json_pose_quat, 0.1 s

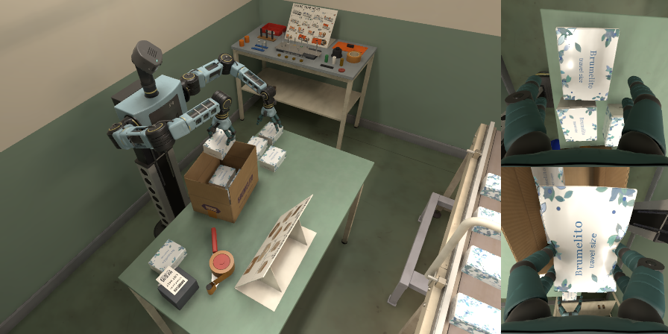R 390 65 335, -13 -2 -99, -98 -14 14, 70, tips 18 -41 131, 19 45 131, -19 46 131, -19 -45 131. L 387 504 105, 0 0 -100, 100 3 0, 112, tips 19 68 130, 19 -68 130, -19 -68 130, -19 68 130. Base. Camera 1196 -818 1338, -41 56 -72, 84 54 -6
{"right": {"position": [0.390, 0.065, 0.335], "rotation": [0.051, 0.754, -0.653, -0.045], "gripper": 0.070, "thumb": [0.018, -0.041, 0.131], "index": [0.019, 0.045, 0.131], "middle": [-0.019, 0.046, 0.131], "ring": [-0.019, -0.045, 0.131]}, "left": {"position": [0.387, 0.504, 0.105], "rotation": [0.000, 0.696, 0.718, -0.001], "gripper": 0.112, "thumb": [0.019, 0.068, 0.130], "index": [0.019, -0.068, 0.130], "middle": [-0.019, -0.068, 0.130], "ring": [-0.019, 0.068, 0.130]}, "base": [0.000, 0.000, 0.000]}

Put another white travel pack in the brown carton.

{"right": {"position": [0.386, 0.068, 0.313], "rotation": [0.053, 0.754, -0.653, -0.044], "gripper": 0.056, "thumb": [0.018, -0.038, 0.131], "index": [0.019, 0.040, 0.131], "middle": [-0.019, 0.041, 0.131], "ring": [-0.019, -0.040, 0.131]}, "left": {"position": [0.388, 0.504, 0.089]}}
